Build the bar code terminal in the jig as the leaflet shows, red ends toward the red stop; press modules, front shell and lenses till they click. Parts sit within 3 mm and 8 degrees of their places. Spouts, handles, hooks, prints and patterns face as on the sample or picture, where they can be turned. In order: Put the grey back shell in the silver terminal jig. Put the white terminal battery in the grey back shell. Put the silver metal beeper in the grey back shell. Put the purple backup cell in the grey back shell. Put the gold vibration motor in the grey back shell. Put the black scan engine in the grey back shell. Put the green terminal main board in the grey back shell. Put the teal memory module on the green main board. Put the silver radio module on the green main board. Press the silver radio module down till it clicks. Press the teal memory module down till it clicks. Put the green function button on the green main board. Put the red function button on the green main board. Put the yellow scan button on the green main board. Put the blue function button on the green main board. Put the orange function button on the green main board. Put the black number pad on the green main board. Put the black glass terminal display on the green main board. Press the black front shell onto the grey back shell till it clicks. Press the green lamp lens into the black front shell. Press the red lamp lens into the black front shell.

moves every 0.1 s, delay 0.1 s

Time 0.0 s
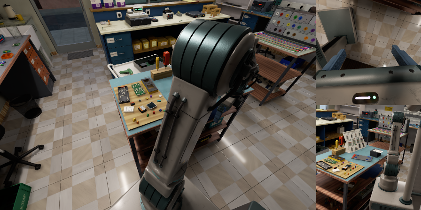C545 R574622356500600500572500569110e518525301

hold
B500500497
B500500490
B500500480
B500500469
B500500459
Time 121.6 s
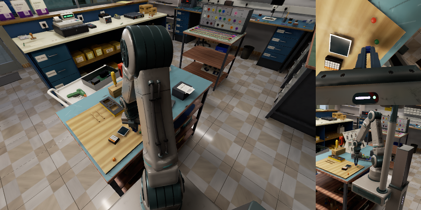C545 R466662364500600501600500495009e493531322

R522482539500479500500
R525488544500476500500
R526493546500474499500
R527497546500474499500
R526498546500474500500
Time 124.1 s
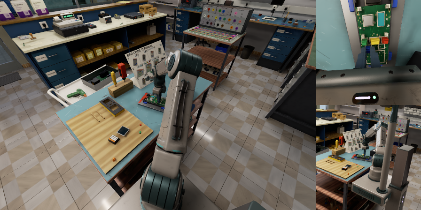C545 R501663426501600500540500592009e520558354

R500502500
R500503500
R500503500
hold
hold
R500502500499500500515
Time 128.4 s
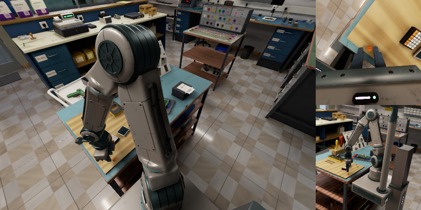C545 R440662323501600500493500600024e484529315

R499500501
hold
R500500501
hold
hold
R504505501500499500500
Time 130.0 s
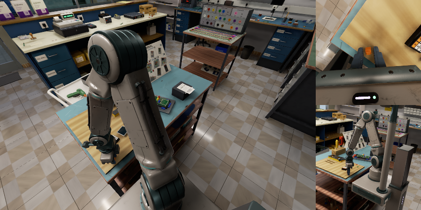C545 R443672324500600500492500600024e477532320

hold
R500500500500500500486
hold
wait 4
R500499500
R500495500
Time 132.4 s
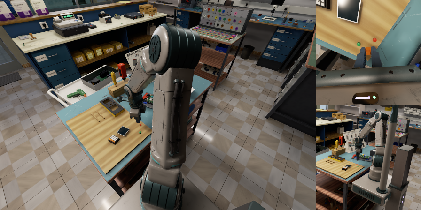C545 R472655376500600500516500599012e507532326

R527498548501506499500
R527498548501506499500e515516521
R526499547501506500500
R527499548500507500500
R527499548500507500500
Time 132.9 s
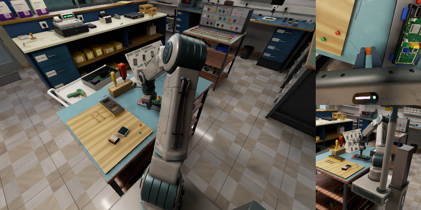C545 R487655402501600500527500596012e515541338

R526500547501506500500
R526501546501506500500
R525503544501506499500
R520506537501505499500
R516508529500503500500
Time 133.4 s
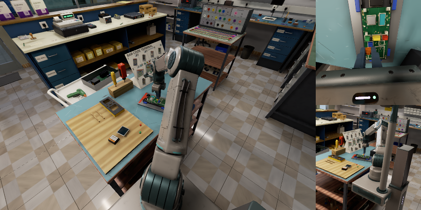C545 R501655426501600500538499593012e520553350

R511509518500502500500
R506510510
R501506504501501500500
hold
hold
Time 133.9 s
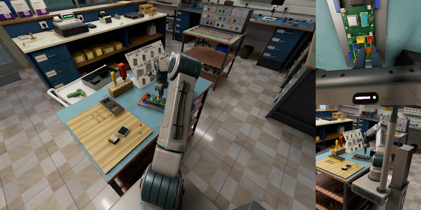C545 R505659433501600500541499591012e521561356

hold
hold
R500500499
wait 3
R500504499
R500509499
R500512499e505506503
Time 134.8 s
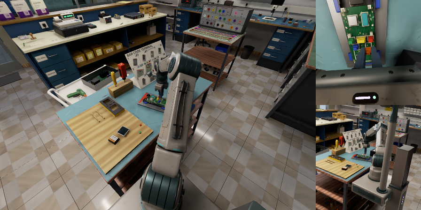C545 R505660433501600501541499591012e521561356

R500511500e505506503
R500508500e502504502
R499505500e500502501
R499503500e500502501
R500502500e500501501
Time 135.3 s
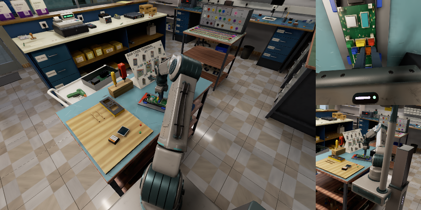C545 R505665433501600501541499591012e523564358

R500503500e500501501
R500503500e500501501
Re500501500
hold
hold
hold
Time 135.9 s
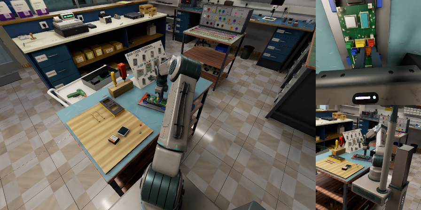C545 R505666433501600501541499591012e523564358

R500502499500500500515
hold
R500502500
hold
R500499500
hold
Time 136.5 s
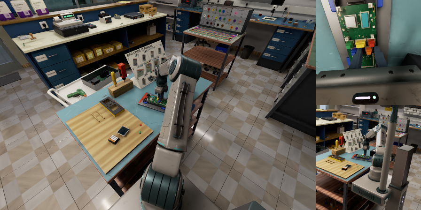C545 R505666433501600501541499591027e523564358

R500495500
R500490500
R496483495500503500500
R488477486500509500500
R478477475500515500500
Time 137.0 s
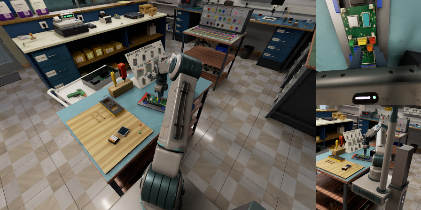C545 R504661431501600501544499590027e522562356

R469484464500521500500
R464492458500525501500
R463497457499527501500
R464500457499527500500
R463501457500526500500
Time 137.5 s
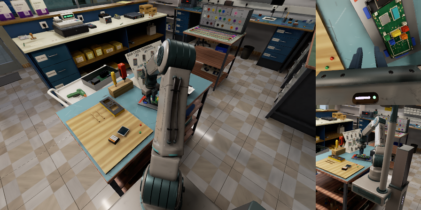C545 R486655412500600501577499564027e511546345

R463501456500526500500
R463501457499527500500
R463501457499527500500e478487480
R463501457500527500500
R463501457500526501500
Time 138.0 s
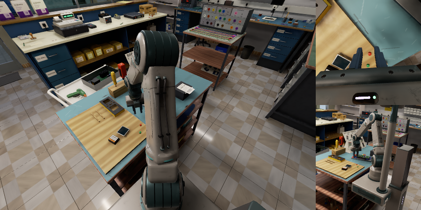C545 R466656388501600500598499519027e497537333

R462501457500526501500
R463502457499527500500
R463503456499527500500
R465506459500525500500
R470509464500522500500
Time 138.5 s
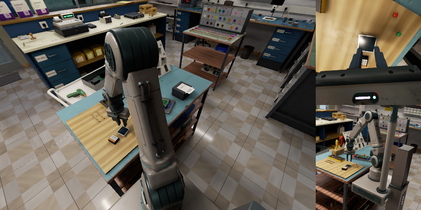C545 R446657365501600500596499471027e484532322

R477511473500517501500
R486512484500511501500
R494509492499505500500
R498505498
hold
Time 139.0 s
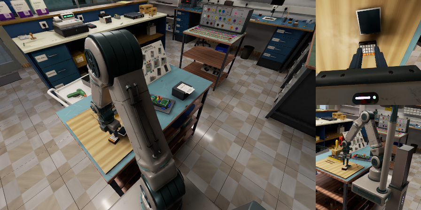C545 R438662355501600500587499450027e475533319

hold
R500499500
R500500499501500500536
R499502498
R497505497
R496508496
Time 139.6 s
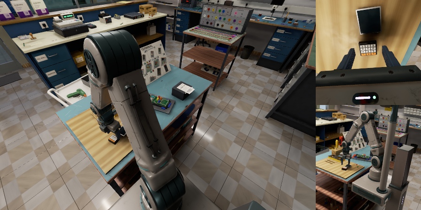C545 R437663355501600501587499450063e475533319

R497511496
R498513496500500501500
R499514498
R500513499
R500510500
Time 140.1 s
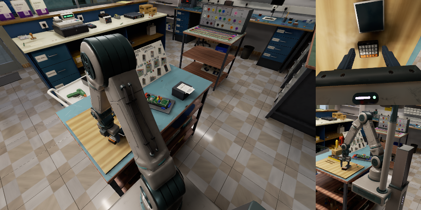C545 R436669353500600500587500450063e471536322

R500507500
hold
Re502501504
R500500500
hold
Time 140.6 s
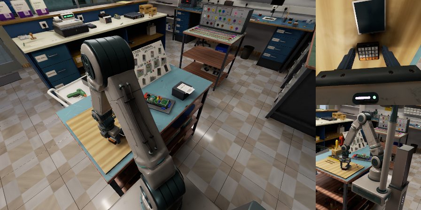C545 R436672353500600500587500450063e470537324

hold
R500500500500500500481
hold
hold
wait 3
R500497500
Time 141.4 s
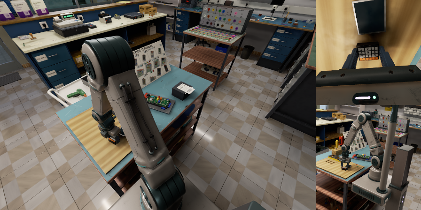C545 R436672353500600500587500450049e470537325

R500492500
R502484502500498500500
R506476505500496500500
R514472513500492500500
R524474524500485500500
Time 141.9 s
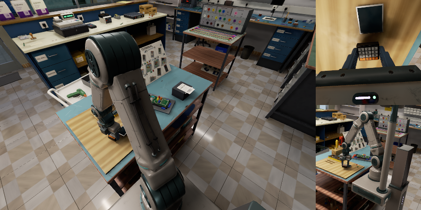C545 R438664354500600501589500454049e474534322

R532481533500479500500
R537488538500476499500
R539493539500475499500
R540496539500474500500
R540498539500474500500
